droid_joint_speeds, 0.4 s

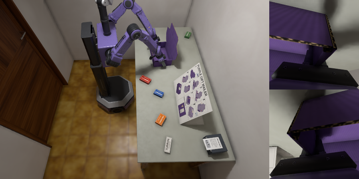R joints 146 -7 12 111 -48 -18 70, 550 -168 29, 45 -9 -89, 7 100 -7, 15. L joints 140 -2 23 105 -56 -24 77, 558 95 25, 44 -2 -90, 4 100 0, 13. Torso joints 618. Base. Camera 113 -1143 1193, 7 53 -85, 99 -16 -1

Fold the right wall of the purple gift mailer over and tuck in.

[-0.04, 0.21, -0.02, 0.05, -0.15, 0.27, -0.16, 0.88, 0.00, 0.00, 0.00, -0.01, 0.00, -0.01, 0.00, 0.91, 0.000, 0.000, 0.000, 0.000]
